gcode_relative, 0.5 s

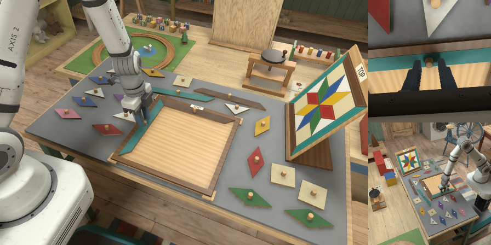R 446 -124 51, -1 -12 -99, 100 -10 0, 27. Camera -98 -437 680, 66 21 -72, 30 -95 1

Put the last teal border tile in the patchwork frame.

G91 G1 X84.0 Y-21.8 Z22.0 A2.9 B-0.2 C-32.2 S27.2
